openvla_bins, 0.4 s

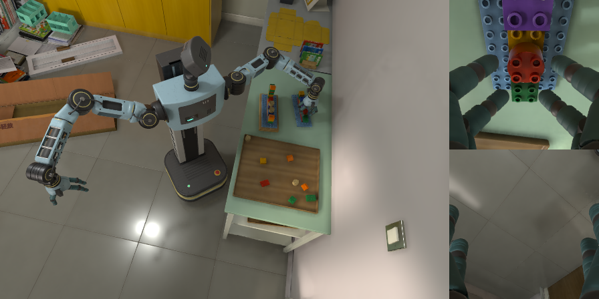R -677 189 1144, -5 48 88, 88 -39 27, 112, tips 19 -66 131, 19 66 131, -19 66 131, -19 -66 131. L 506 -229 1631, -4 58 81, 100 0 5, 45, tips 19 31 131, 19 -30 130, -19 -23 130, -19 22 130. Base. Camera 1358, 5 -48 -88

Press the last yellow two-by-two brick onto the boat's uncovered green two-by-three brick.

128 128 128 128 128 128 255 128 128 128 128 128 128 128 128 128 128 128 128 111 133 96 130 127 129 98 128 128 128 128 128 127 128 127 128 128 130 129 128 128 128
